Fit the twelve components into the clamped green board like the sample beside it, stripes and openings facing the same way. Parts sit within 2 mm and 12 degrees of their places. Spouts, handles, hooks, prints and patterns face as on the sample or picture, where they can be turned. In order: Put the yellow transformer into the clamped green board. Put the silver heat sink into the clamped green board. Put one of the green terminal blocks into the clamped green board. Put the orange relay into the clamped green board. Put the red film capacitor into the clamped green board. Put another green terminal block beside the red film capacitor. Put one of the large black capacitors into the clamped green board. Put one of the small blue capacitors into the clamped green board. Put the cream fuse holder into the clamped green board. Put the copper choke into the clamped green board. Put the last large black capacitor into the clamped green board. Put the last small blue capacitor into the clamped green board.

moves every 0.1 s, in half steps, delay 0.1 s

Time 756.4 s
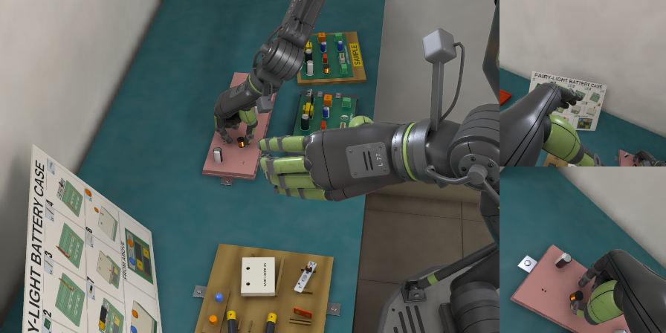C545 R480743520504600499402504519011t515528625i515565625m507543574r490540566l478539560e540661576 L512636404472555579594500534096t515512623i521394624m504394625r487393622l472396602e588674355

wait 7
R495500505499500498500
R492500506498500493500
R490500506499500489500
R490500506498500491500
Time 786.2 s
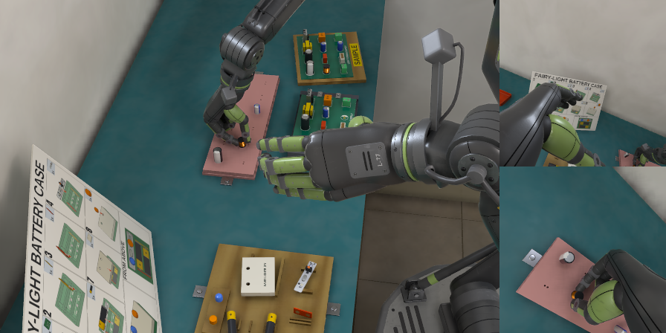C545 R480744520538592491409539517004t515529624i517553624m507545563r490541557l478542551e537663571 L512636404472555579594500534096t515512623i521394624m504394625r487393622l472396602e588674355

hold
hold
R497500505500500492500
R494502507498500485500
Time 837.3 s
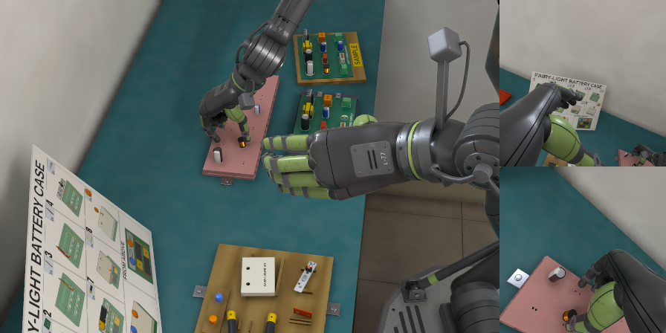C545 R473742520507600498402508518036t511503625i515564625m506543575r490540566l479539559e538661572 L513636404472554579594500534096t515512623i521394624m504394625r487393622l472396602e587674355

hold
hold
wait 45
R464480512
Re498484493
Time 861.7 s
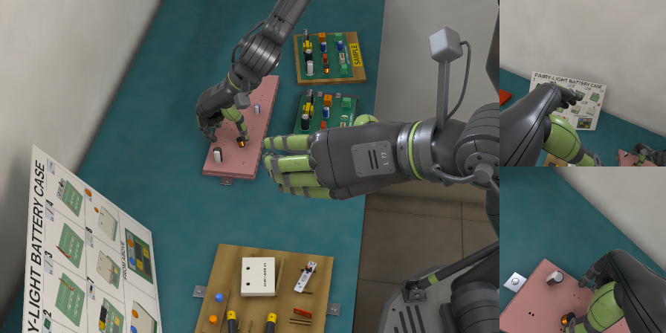C545 R472742521508600498402508518040t511499624i515564625m506543575r490540566l479539559e537660570 L513636404472554579594500534096t515512623i521394624m504394625r487393622l472396602e587674355

hold
hold
hold
hold
Rt508561487
hold
hold
hold
hold
hold
hold
hold
Rt507561487
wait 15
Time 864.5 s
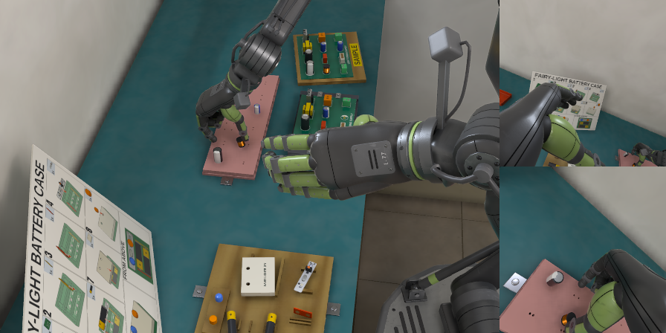C545 R472742521508600498402508518040t510499624i515564625m506543575r490540566l479539559e537660570 L513636404472554579594500534096t515512623i521394624m504394625r487393622l472396602e587674355

hold
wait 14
R465490510
hold
R464490512
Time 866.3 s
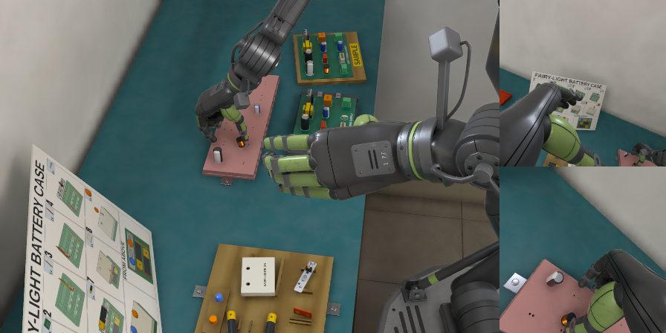C545 R471742521508600498402508518040t510498624i515564625m506543575r490540566l479539559e537660570 L514636404472554579594500534096t515512623i521394624m504394625r487393622l472396602e587674355

hold
hold
Rt508561487
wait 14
Rt509561487
hold
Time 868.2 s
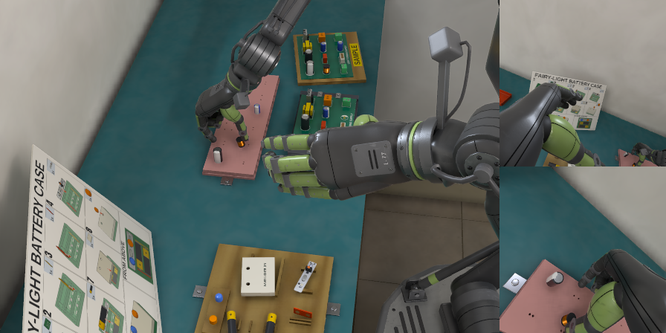C545 R471742521508600498402508518040t510498624i515564625m506543575r490540566l479539559e537660570 L513636404472554579594500534096t515512623i521394624m504394625r487393622l472396602e587674355

hold
hold
hold
hold
Rt508561487
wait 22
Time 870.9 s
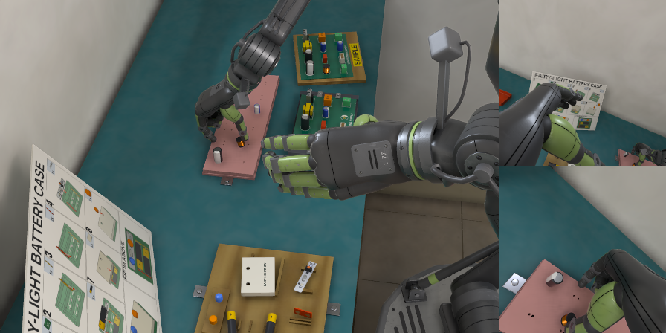C545 R471742521508600498402508518040t510498624i515564625m506543575r490540566l479539559e537660570 L513636404472554579594500534096t515512623i521394624m504394625r487393622l472396602e587674355

hold
hold
hold
hold
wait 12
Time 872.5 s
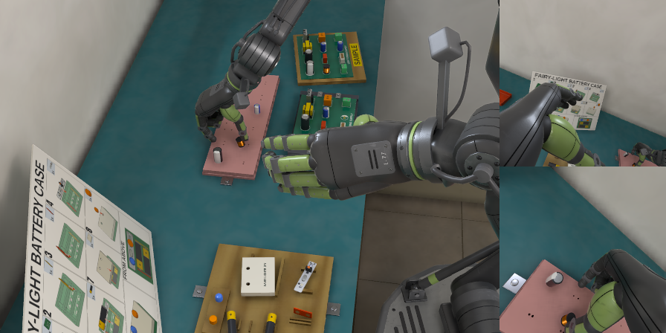C545 R471742521508600498402508518040t510498624i515564625m506543575r490540566l479539559e537660570 L513636404472554579594500534096t515512623i521394624m504394625r487393622l472396602e587674355

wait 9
Rt508561487
Rt507561487
hold
hold
hold
hold
hold
R467492510
hold
Rt508561487
hold
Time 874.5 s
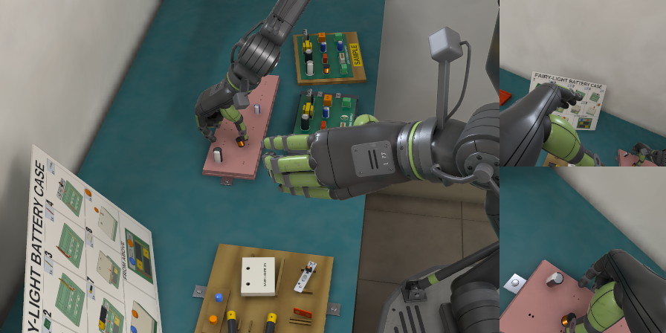C545 R471742521508600498402508518040t510499624i515564625m506543575r490540566l479539559e537660570 L513636404472554579594500534096t515512623i521394624m504394625r487393622l472396602e587674355

hold
hold
hold
hold
hold
hold
hold
Rt509561487
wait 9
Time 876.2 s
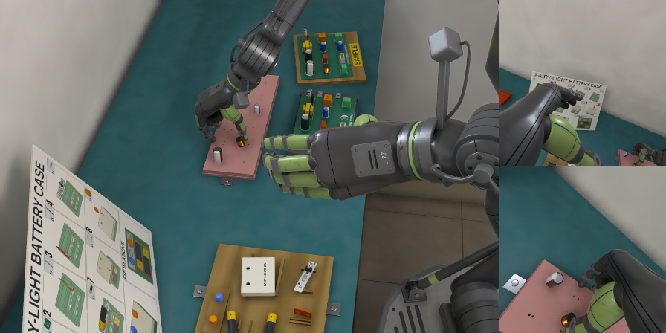C545 R471742521508600498402508518040t510499624i515564625m506543575r490540566l479539559e537660570 L513636404472554579594500534096t515512623i521394624m504394625r487393622l472396602e587674355

hold
Rt509560487
hold
hold
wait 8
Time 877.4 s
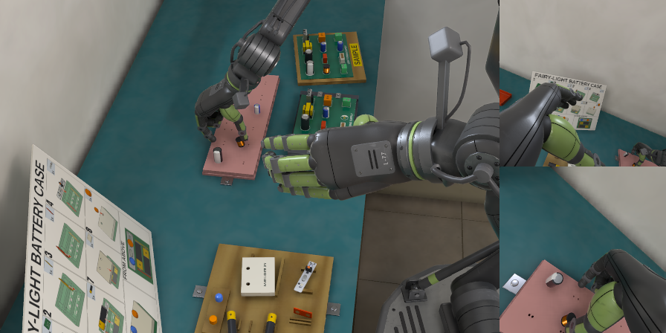C545 R471742521508600498402508518040t510499624i515564625m506543575r490540566l479539559e537660570 L513636404472554579594500534096t515512623i521394624m504394625r487393622l472396602e587674355

hold
hold
Rt510560487
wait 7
Rt509560487
hold
hold
hold
hold
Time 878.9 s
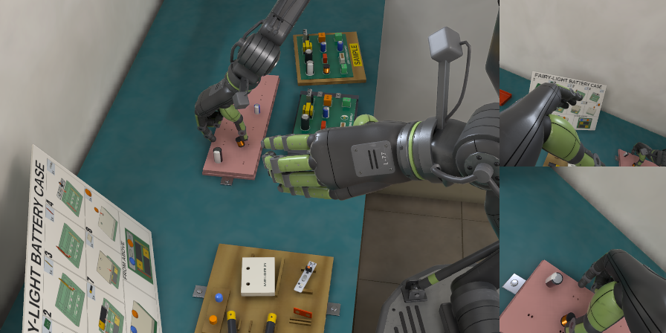C545 R471742521508600498402508517040t511499624i515564625m506543575r490540566l479539559e537660570 L513636404472554579594500534096t515512623i521394624m504394625r487393622l472396602e587674355

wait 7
R467494510t508561487
hold
R467494510t508561487
hold
hold
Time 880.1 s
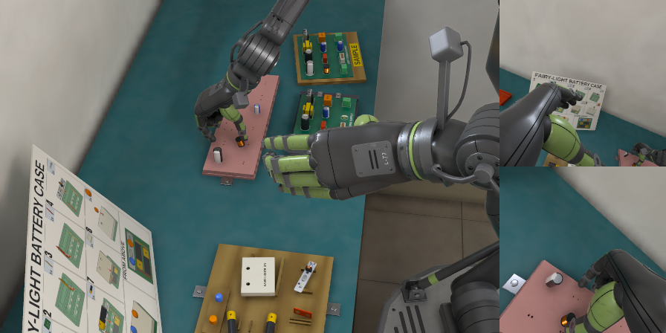C545 R471742521508600498402508518040t510498624i515564625m506543575r490540566l479539559e537660570 L514636404472554579594500534096t515512623i521394624m504394625r487393622l472396602e587674355

hold
hold
hold
hold
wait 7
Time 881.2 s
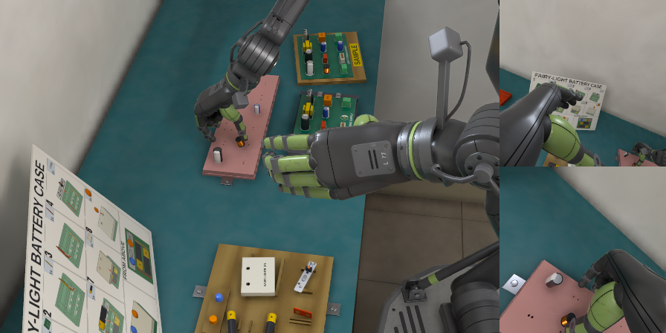C545 R471742521508600497402508518040t510498624i515564625m506543575r490540566l479539559e537660570 L513636404472554579594500534096t515512623i521394624m504394625r487393622l472396602e587674355

hold
hold
hold
hold
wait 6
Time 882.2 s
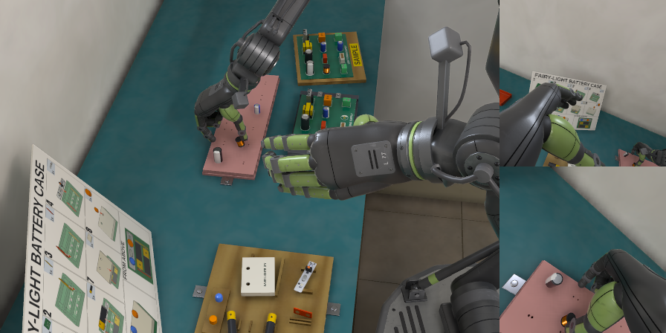C545 R471742521508600497402508518040t510498624i515564625m506543575r490540566l479539559e537660570 L513636404472554579594500534096t515512623i521394624m504394625r487393622l472396602e587674355

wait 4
Rt509561487
R467496510
hold
hold
hold
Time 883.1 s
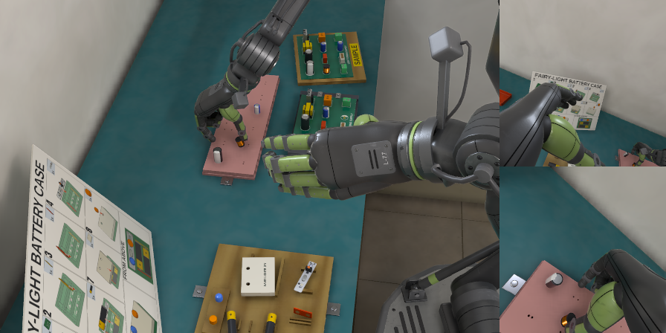C545 R471742521508600497402508518040t510498624i515564625m506543575r490540566l479539559e537660570 L514635404472554579594500534096t515512623i521394624m504394625r487393622l472396602e587674355

hold
hold
hold
hold
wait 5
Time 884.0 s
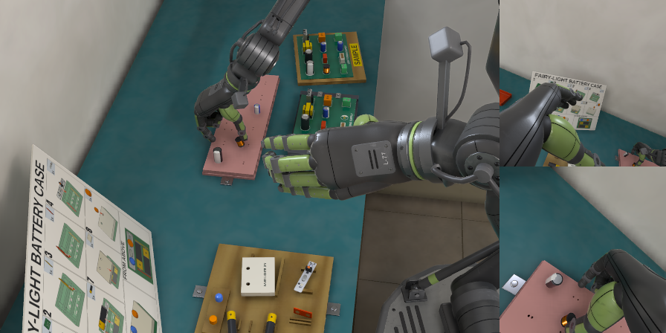C545 R471742521508600497402509518040t510498624i515564625m506543575r490540566l479539559e537660570 L514636404472554579594500534096t515512623i521394624m504394625r487393622l472396602e587674355

hold
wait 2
Rt510561487
hold
hold
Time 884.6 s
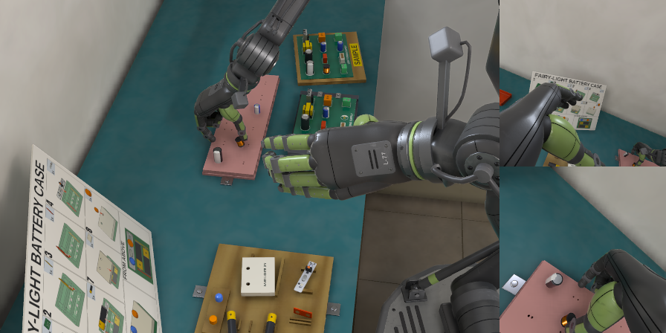C545 R471742521508600497402509518040t510498624i515564625m506543575r490540566l479539559e537660570 L514636404472554579594500534096t515512623i521394624m504394625r487393622l472396602e587674355

hold
hold
hold
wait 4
R467496510
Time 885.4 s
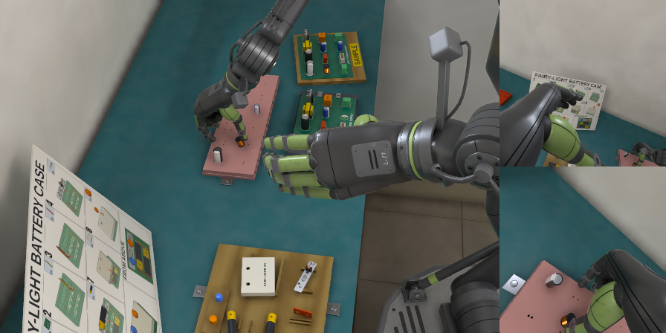C545 R471742521508600497402509518040t510498624i515564625m506543575r490540566l479539559e537660570 L514636404472554579594500534096t515512623i521394624m504394625r487393622l472396602e587674355

hold
hold
R467496510
hold
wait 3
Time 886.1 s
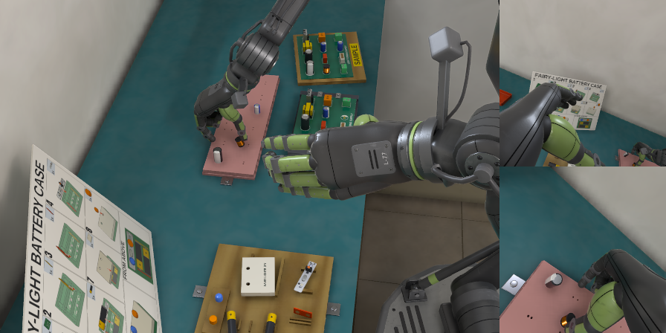C545 R471742521508600497402509518041t510498624i515564625m506543575r490540566l479539559e537660570 L514636404472554579594500534096t515512623i521394624m504394625r487393622l472396602e587674355

hold
hold
R467496510
hold
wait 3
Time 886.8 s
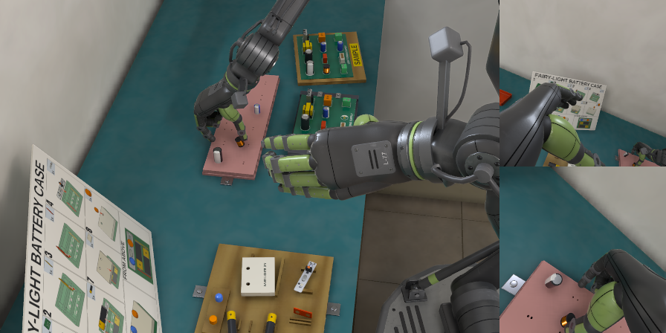C545 R471742521508600497402509518041t510498624i515564625m506543575r490540566l479539559e537660570 L514635404472554579594500534096t515512623i521394624m504394625r487393622l472396602e587674355

hold
hold
Rt509561487
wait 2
R467496510
hold
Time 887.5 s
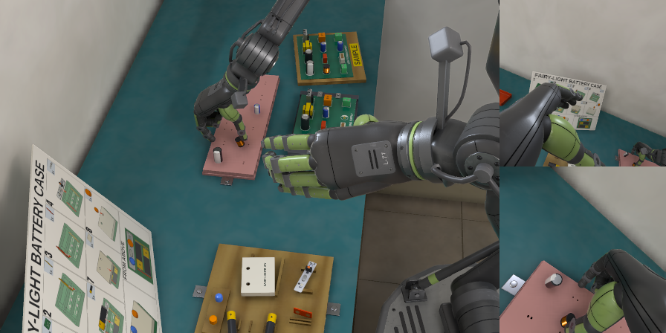C545 R471742521508600497402509518041t510498624i515564625m506543575r490540566l479539559e537660570 L514636404472554579594500534096t515512623i521394624m504394625r487393622l472396602e587674355

hold
hold
hold
hold
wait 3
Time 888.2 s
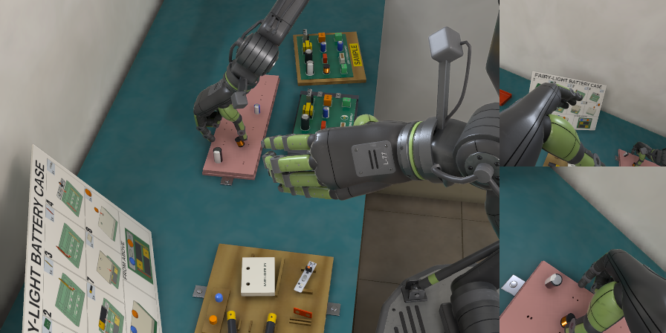C545 R471742521508600497402509518041t510498624i515564625m506543575r490540566l479539559e537660570 L514636404472554579594500534096t515512623i521394624m504394625r487393622l472396602e587674355

hold
hold
hold
hold
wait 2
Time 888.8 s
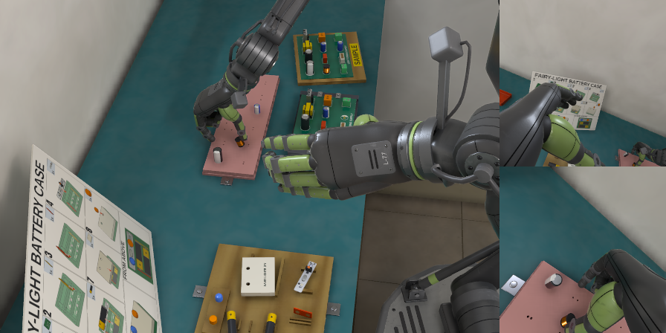C545 R471742521508600497402509518041t510498624i515564625m506543575r490540566l479539559e537660570 L514636404472554579594500534096t515512623i521394624m504394625r487393622l472396602e587674355

hold
hold
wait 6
Rt509561487
hold
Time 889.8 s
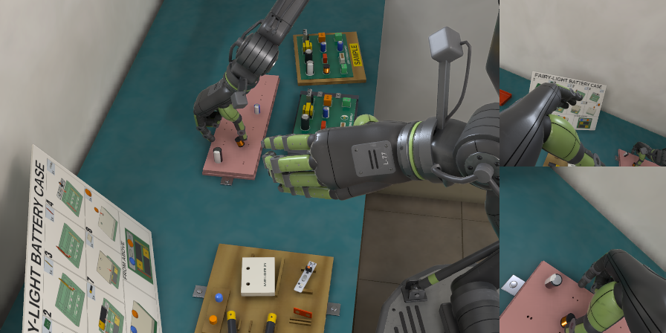C545 R471742521508600497402509518041t510498624i515564625m506543575r490540566l479539559e537660570 L514636404472554579594500534096t515512623i521394624m504394625r487393622l472396602e587674355

hold
hold
hold
hold
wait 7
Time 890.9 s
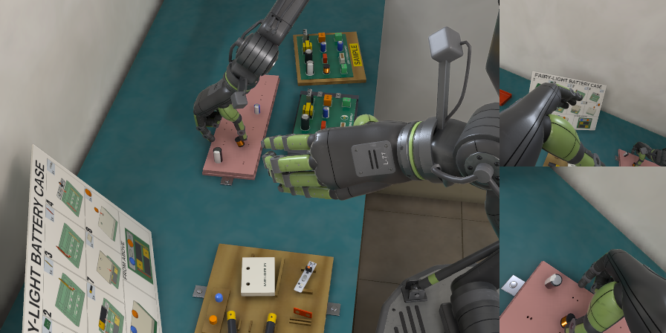C545 R471742521508600497402509518041t510498624i515564625m506543575r490540566l479539559e537660570 L514636404472554579594500534096t515512623i521394624m504394625r487393622l472396602e587674355

hold
hold
R467498510
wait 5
Rt509562488
hold
hold
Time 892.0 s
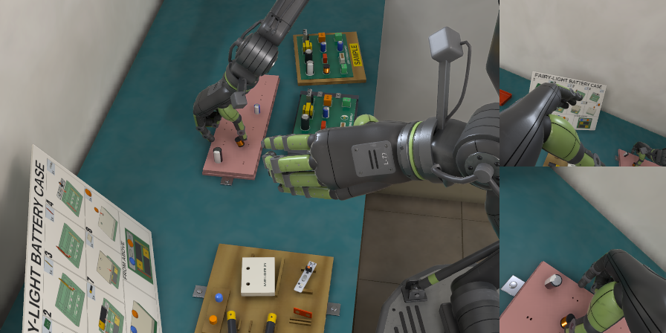C545 R470742521508600497402509518041t510497624i515564625m506543575r490540566l479539559e537660570 L514636404472554579594500534096t515512623i521394624m504394625r487393622l472396602e587674355

hold
hold
hold
hold
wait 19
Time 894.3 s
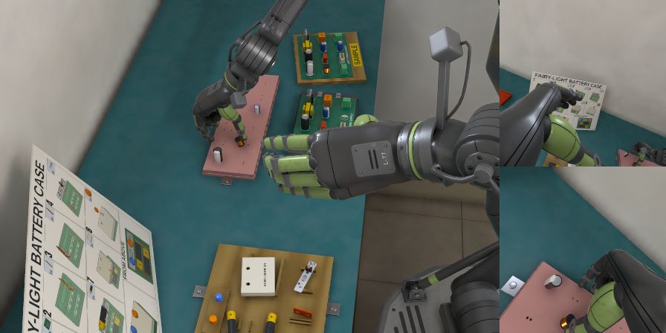C545 R470742521508600497402509518042t510497624i515564625m506543575r490540566l479539559e537660569 L514636404472554579594500534096t515512623i521394624m504394625r487393622l472396602e587674355

hold
hold
hold
hold
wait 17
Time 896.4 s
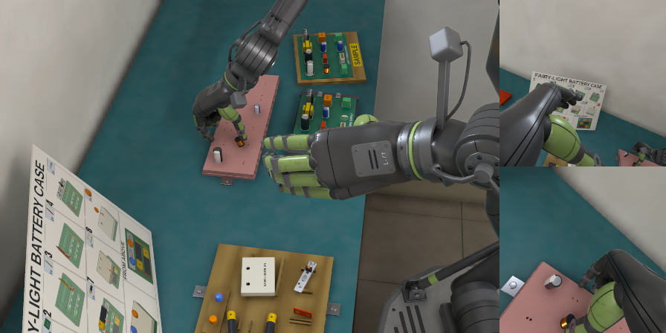C545 R470742521508600497402508518042t510497624i515564625m506543575r490540566l479539559e537660569 L514636404472554579594500534096t515512623i521394624m504394625r487393622l472396602e587674355

hold
hold
hold
hold
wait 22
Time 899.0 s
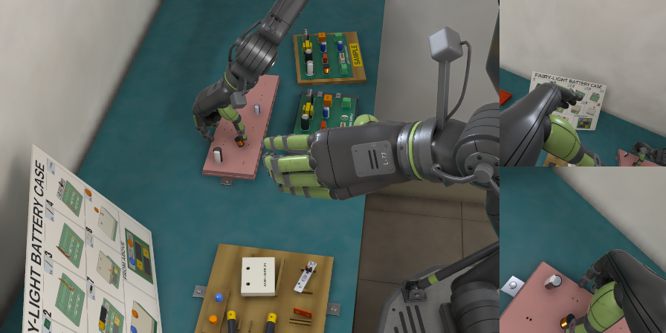C545 R470742521508600497402509518042t510497624i515564625m506543575r490540566l479539559e537660569 L514636404472554579594500534096t515512623i521394624m504394625r487393622l472396602e587674355

R468498511
hold
R466498512
hold
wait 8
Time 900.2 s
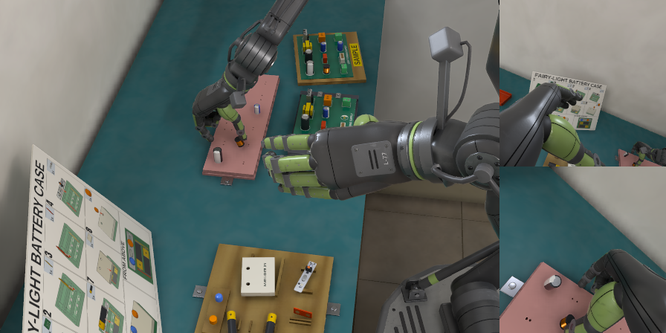C545 R470742521508600497402509518043t510496624i515564625m506543575r490540566l479539559e537660569 L514636404472554579594500534096t515512623i521394624m504394625r487393622l472396602e587674355

hold
hold
hold
hold
Rt508563488
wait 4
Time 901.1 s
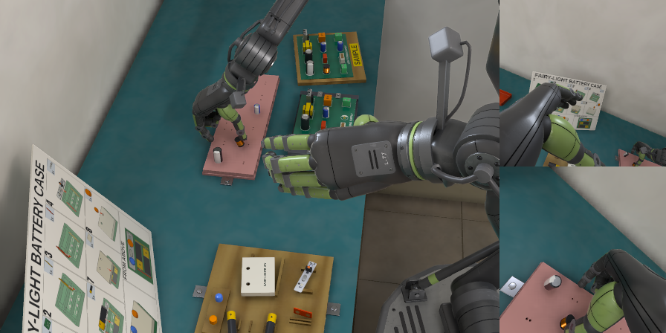C545 R470742521508600497402509518043t510496624i515564625m506543575r490540566l479539559e537660569 L514636404472554579594500534096t515512623i521394624m504394625r487393622l472396602e587674355

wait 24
R466498512
hold
hold
hold
hold
hold
hold
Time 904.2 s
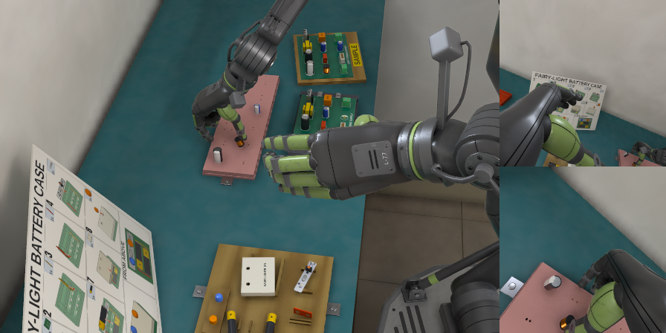C545 R470742521508600497402509518043t510496624i515564625m506543575r490540566l479539559e537661569 L514636404472554579594500534096t515512623i521394624m504394625r487393622l472396602e587674355

hold
hold
hold
hold
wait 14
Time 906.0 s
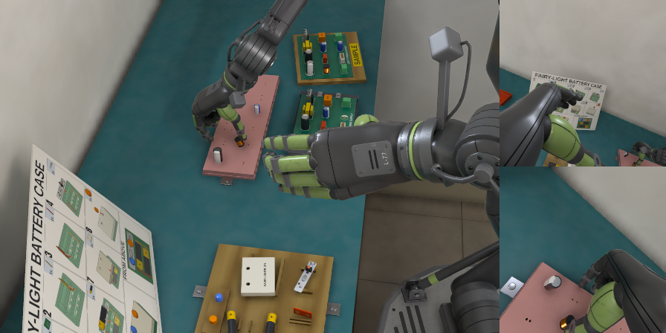C545 R470742521508600497402509518043t510496624i515564625m506543575r490540566l479539559e537661569 L514636404472554579594500534096t515512623i521394624m504394625r487393622l472396602e587674355

hold
hold
hold
hold
hold
hold
hold
hold
hold
hold
hold
hold
hold
hold
hold
hold
hold
R466500512
hold
Rt508564488
hold
hold
R466500512
hold
hold
hold
hold
hold
hold
hold
hold
hold
hold
hold
hold
Rt509564488
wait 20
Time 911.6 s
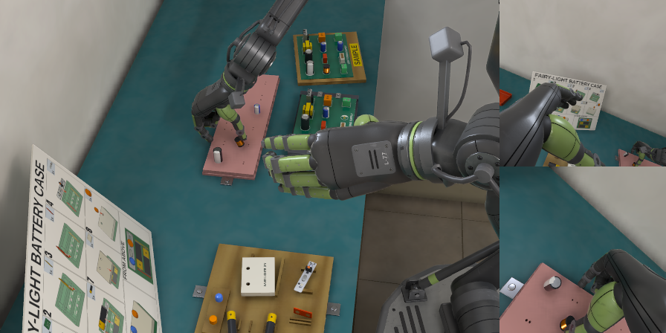C545 R470742521508600497402509518044t509495624i515564625m506543575r490540566l479539559e536661569 L514635404472554579594500534096t515512623i521394624m504394625r487393622l472396602e587674356

hold
hold
hold
hold
hold
hold
R466498512
Rt510564488
hold
hold
hold
hold
hold
hold
hold
Rt509564488
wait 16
Rt508565488
hold
hold
hold
hold
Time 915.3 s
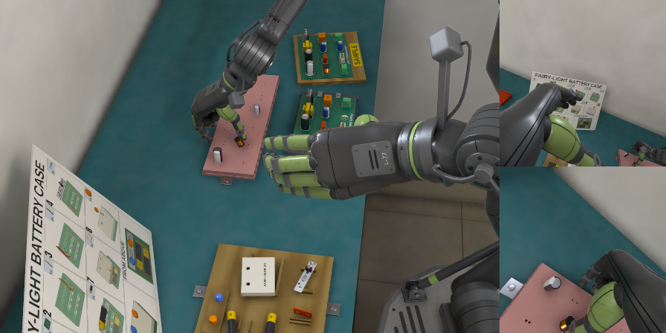C545 R469742521508600497402509518044t509495623i515564625m506543575r490540566l479539559e536661569 L514636404472554579594500534096t515512623i521394624m504394625r487393622l472396602e587674355

hold
hold
hold
hold
hold
hold
hold
hold
hold
hold
hold
R467500510
hold
Rt509565488
hold
hold
R466498512
Rt510565488
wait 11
Rt511564488
hold
hold
hold
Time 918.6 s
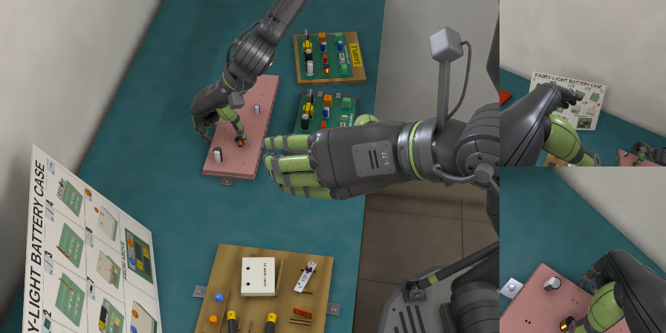C545 R469742521508600497402509518044t510494623i515564625m506543575r490540566l479539559e536661569 L514635404472554579594500534096t515512623i521394624m504394625r487393622l472396602e587674356

hold
hold
hold
Rt510565488
hold
hold
hold
hold
hold
hold
hold
hold
Rt509565488
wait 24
Rt510565488
hold
hold
hold
hold
hold
hold
hold
R467500510
hold
hold
hold
hold
hold
hold
hold
hold
hold
hold
hold
hold
hold
hold
hold
hold
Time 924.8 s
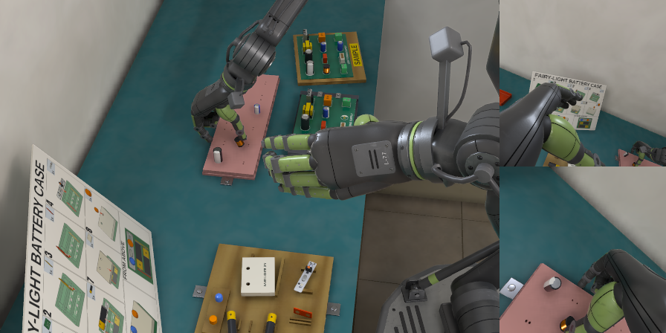C545 R469742521509600497402509518044t510494623i515564625m506543575r490540566l479539559e536661569 L514635404472554579594500534096t515512623i521394624m504394625r487393622l472396602e587674356

hold
hold
hold
hold
hold
hold
Rt511565488
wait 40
R465500510
hold
Rt510565488
hold
hold
hold
hold
hold
hold
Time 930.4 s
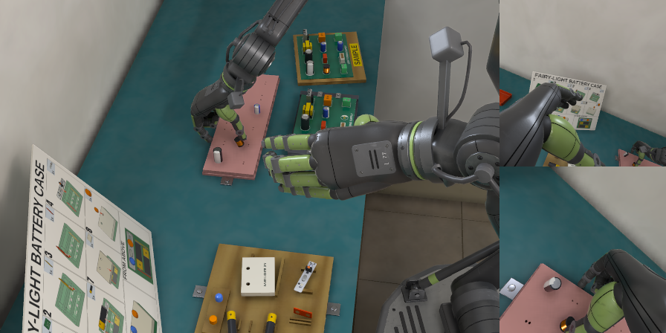C545 R469742521509600497402509518045t509494623i515564625m506543575r490540566l479539559e536661569 L514635404472554579594500534096t515512623i521394624m504394625r487393622l472396602e587674356

hold
Rt511565488
hold
hold
hold
hold
hold
hold
hold
hold
hold
hold
hold
hold
hold
hold
hold
hold
hold
hold
hold
hold
hold
hold
Rt512565488
hold
hold
hold
hold
hold
Rt511565488
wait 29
Rt511565488
hold
hold
R467498510
Rt510565488
hold
hold
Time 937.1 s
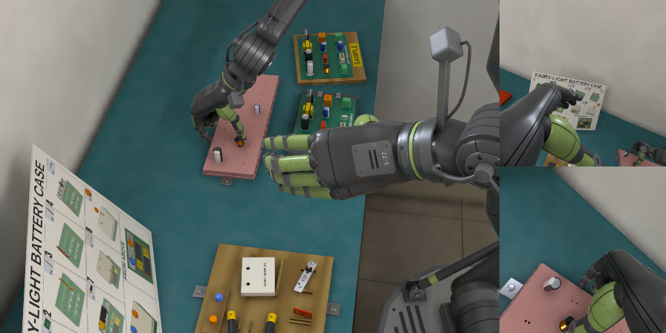C545 R469742521509600497402509517045t509494623i515564625m506543575r490540566l479539559e536661569 L514636404472554579594500534096t515512623i521394624m504394625r487393622l472396602e587674356

hold
hold
hold
hold
hold
hold
hold
hold
hold
hold
hold
hold
hold
hold
hold
hold
hold
hold
hold
hold
hold
Rt511565488
hold
hold
hold
hold
hold
hold
hold
hold
hold
hold
hold
hold
hold
hold
hold
hold
hold
Rt510565488
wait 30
R467500510
hold
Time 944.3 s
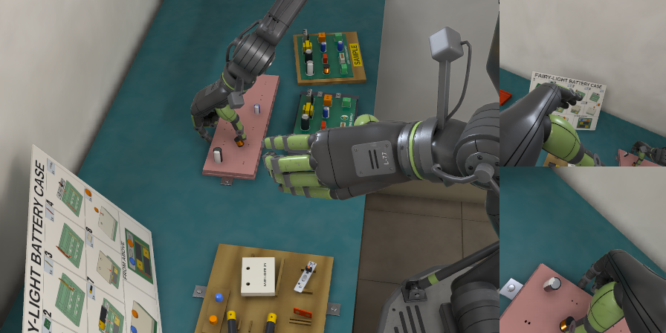C545 R469742521509600497402509518045t509494623i515564625m506543575r490540566l479539559e536661569 L514635404472554579594500534096t515512623i521394624m504394625r487393622l472396602e587674355

hold
hold
hold
hold
hold
hold
hold
hold
hold
hold
hold
hold
hold
hold
Rt511565488
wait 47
Rt512564488
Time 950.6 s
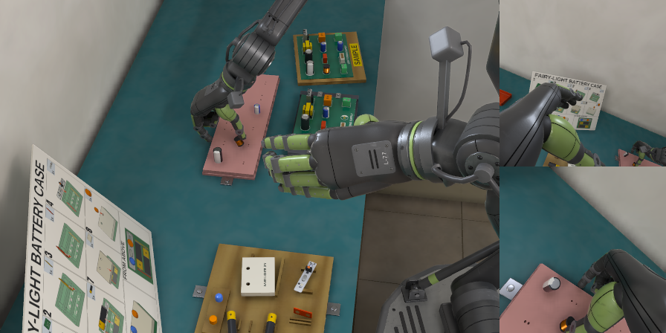C545 R469742521509600497402509518044t509494623i515564625m506543575r490540566l479539559e536661569 L514635404472554579594500534096t515512623i521394624m504394625r487393622l472396602e587674356

hold
hold
hold
hold
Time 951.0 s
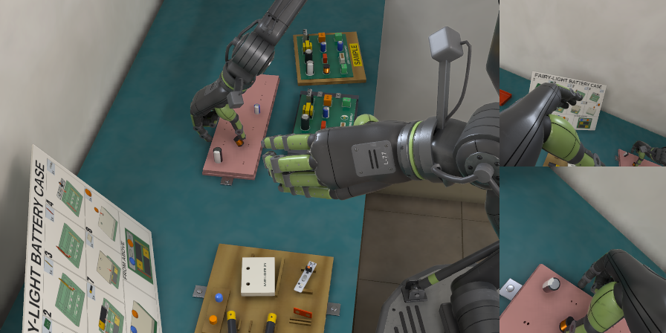C545 R469742521509600497402509518044t509495623i515564625m506543575r490540566l479539559e536661569 L514635404472554579594500534096t515512623i521394624m504394625r487393622l472396602e587674355

hold
Rt513564488
hold
hold
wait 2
